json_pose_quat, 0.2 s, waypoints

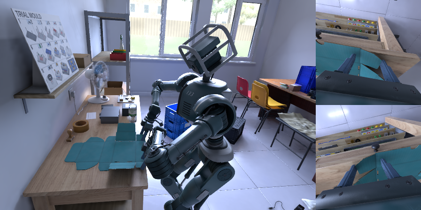R 346 -174 25, 36 7 -93, -8 100 4, 71. L 344 88 22, 38 -3 -93, 5 100 -1, 72. Base. Camera 370 893 703, -10 -92 -38, -99 9 6
{"right": {"position": [0.346, -0.174, 0.025], "rotation": [0.186, -0.038, 0.982, 0.027], "gripper": 0.071}, "left": {"position": [0.344, 0.088, 0.022], "rotation": [0.192, 0.025, 0.981, -0.011], "gripper": 0.072}, "base": [0.000, 0.000, 0.000]}

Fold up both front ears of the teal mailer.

{"right": {"position": [0.347, -0.165, 0.044], "rotation": [0.202, 0.004, 0.976, 0.086], "gripper": 0.066}, "left": {"position": [0.343, 0.078, 0.041], "rotation": [0.210, -0.018, 0.975, -0.073], "gripper": 0.066}}
